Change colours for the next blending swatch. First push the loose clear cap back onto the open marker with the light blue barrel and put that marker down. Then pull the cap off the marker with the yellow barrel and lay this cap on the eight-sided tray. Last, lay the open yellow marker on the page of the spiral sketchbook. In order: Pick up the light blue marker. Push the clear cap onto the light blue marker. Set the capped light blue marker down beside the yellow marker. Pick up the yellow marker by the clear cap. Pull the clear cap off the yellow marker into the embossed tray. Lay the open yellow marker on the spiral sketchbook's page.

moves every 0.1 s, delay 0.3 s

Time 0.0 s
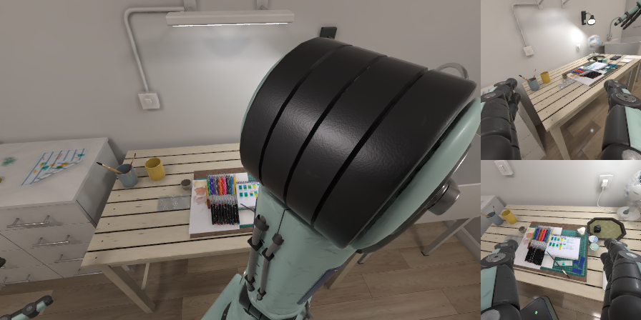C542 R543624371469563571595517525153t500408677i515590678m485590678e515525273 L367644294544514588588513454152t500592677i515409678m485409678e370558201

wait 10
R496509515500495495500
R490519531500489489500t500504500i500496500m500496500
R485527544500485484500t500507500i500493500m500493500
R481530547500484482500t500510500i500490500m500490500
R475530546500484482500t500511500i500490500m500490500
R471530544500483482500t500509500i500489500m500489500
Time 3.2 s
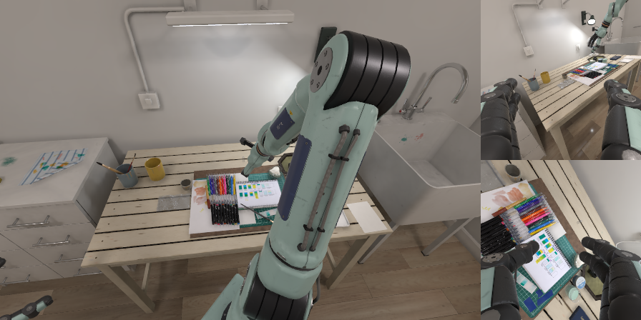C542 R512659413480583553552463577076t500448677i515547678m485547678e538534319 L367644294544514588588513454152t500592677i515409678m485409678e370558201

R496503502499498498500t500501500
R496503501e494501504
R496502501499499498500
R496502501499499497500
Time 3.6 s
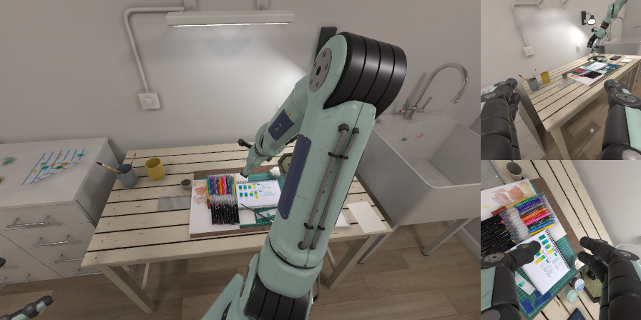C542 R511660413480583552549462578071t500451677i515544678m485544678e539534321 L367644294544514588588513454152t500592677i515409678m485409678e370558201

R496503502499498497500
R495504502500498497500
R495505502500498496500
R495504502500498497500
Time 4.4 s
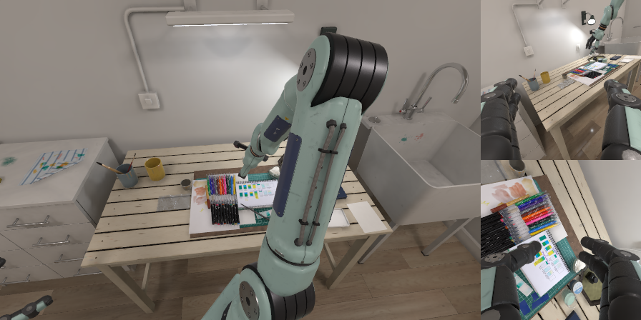C542 R508662414482584551543460581071t500452676i515546678m485546678e534535324 L367644294544514588588513454152t500592677i515409678m485409678e370558201

R497503501500499498500
R496503501500498498500
R496505502500497498500
R490510503500494494500
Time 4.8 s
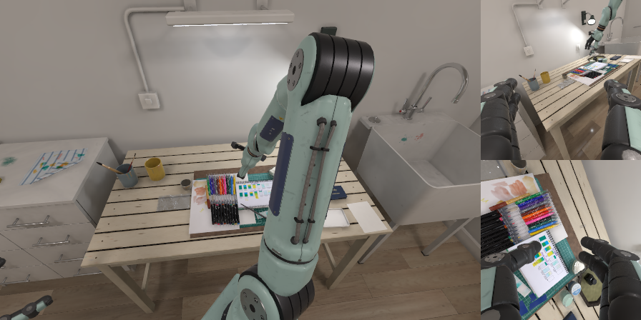C542 R506663415484585551540459582071t500452676i515546678m485546678e531535326 L367644294544514588588513454152t500592677i515409678m485409678e370558201

R485516504500492491500
R479519505500490489500
R480519506500489488500
R479522511500488487500
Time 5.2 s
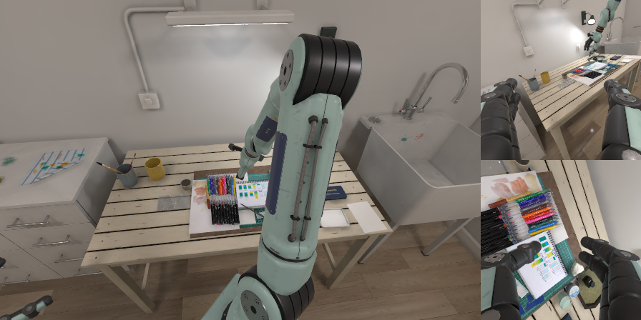C542 R504666416485585550535457584071t500452676i515546678m485546678e527536329 L367644294544514588588513454152t500592677i515409678m485409678e370558201

R477528518500487486500
R479532520500489488500
R486531514500492492500e464524522
R493526506500496496500
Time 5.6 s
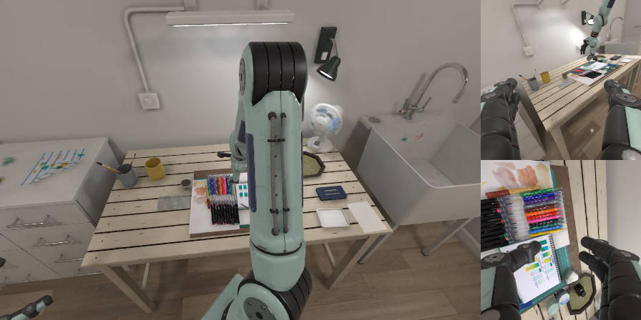C542 R496674419492588548513454588071t500452676i515546678m485546678e510540336 L367644294544514589588513454152t500592677i515409678m485409678e370558201

R497525502
R497524501
R498512500
R501500499
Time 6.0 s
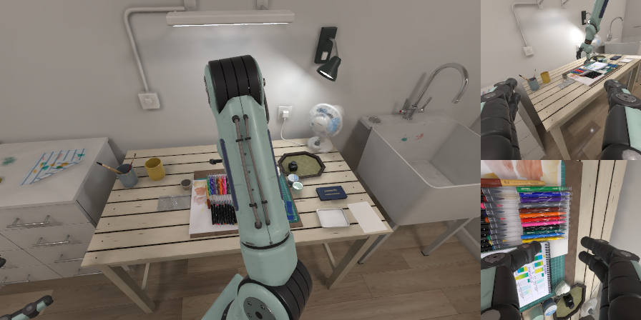C542 R490684425498588547498453588071t500452676i515546678m485546678e496548345 L367644294544514588588513454152t500592677i515409678m485409678e370558201

hold
R500500501
R500501500
R503506498
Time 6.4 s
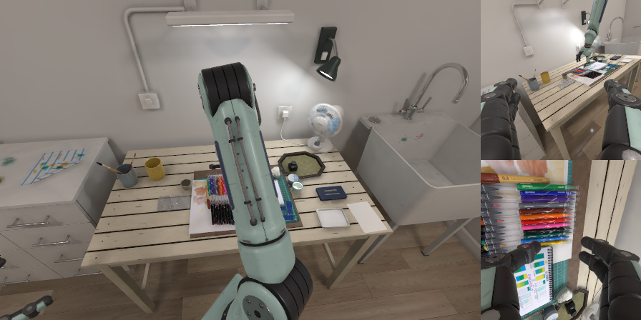C542 R490691425498588547496453588071t500452676i515546678m485546678e493552348 L367644294544514588588513454152t500592677i515409678m485409678e370558201

R505513497500501500500
R505515497
R503513498
R501509499
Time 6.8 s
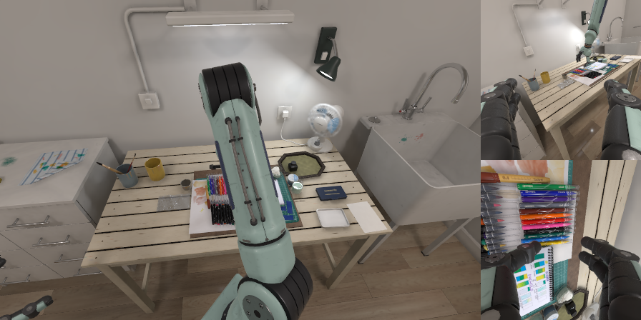C542 R490692425498588547496453588071t500452676i515546678m485546678e493553349 L367644294544514588588513454152t500592677i515409678m485409678e370558201

R500506500
R500503500
R500501500
hold
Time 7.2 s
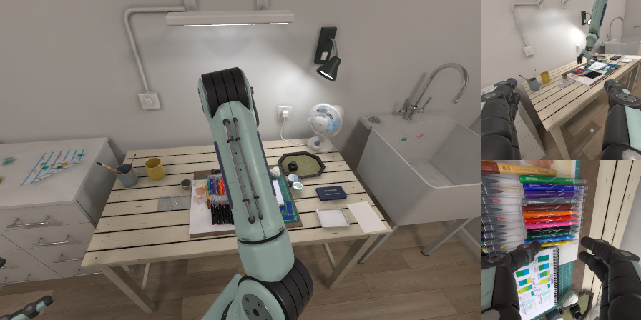C542 R492697424498588547497453588071t500452676i515546678m485546678e492556352 L367644294544514588588513454152t500592677i515409678m485409678e370558201

hold
hold
R500501500
R500502500
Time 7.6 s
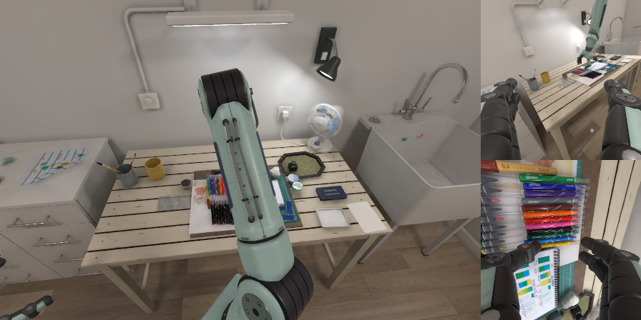C542 R492698424498588547497453588071t500452676i515546678m485546678e492557352 L367644294544514588588513454152t500592677i515409678m485409678e370558201

R500502500
hold
Rt500498501
hold
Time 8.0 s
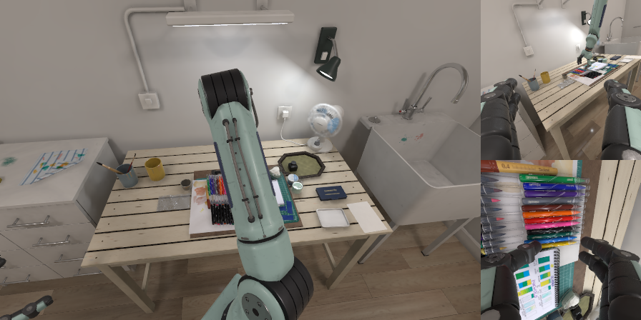C542 R492698424498589546497453588071t500453676i515546678m485546678e492557353 L367644294544514588588513454152t500592677i515409678m485409678e370558201

hold
R500501508
R500501516t500497501
R500501521501500500500t500497500
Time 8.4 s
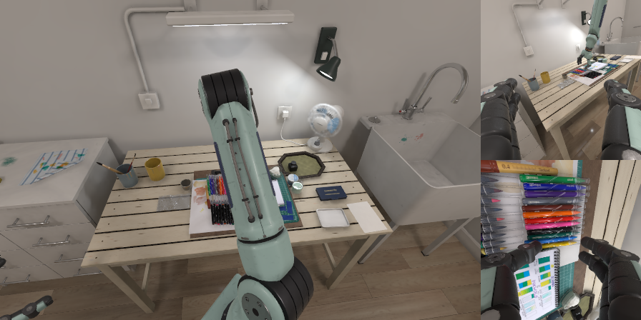C542 R491698424498589546497454589070t500453677i515546678m485546678e492557353 L367644294544514588588513454152t500592677i515409678m485409678e370558201

R500501522
R500501522
R500501521
R499502521
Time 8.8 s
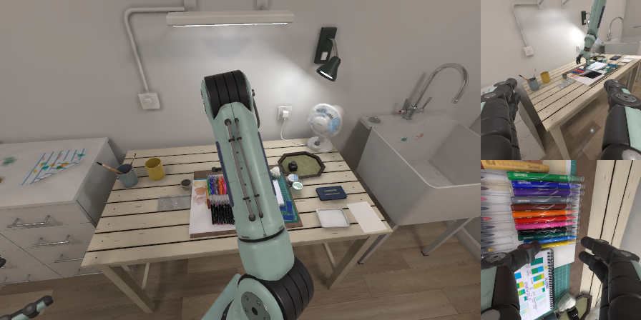C542 R491698429498589546497454589071t500452677i515546678m485546678e493558354 L367644294544514588588513454152t500592677i515409678m485409678e370558201

R499502521
R500502521t500499500
R500501522
R499501522
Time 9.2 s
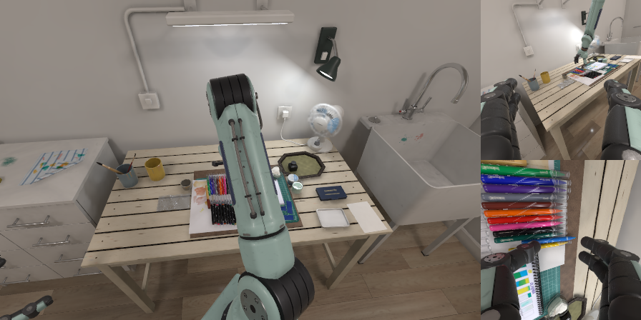C542 R491698438498589546497454588072t500451677i515546678m485546678e495561358 L367644294544514588588513454152t500592677i515409678m485409678e370558201

R500501520
R500499512
R501497505
R500492501t500500501
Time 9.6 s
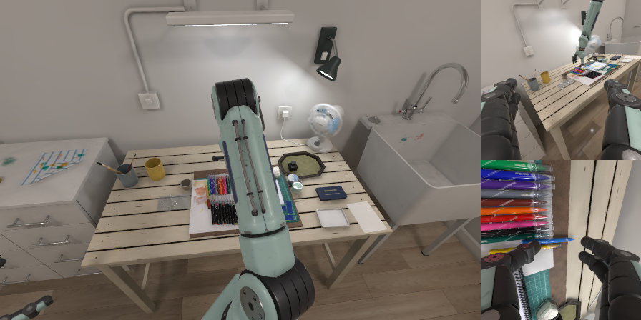C542 R491698446498589546497454589072t500451676i515546678m485546678e497565361 L367644294544514588588513454152t500592677i515409678m485409678e370558201

R500488500t500501500
R500491500
hold
R500500500
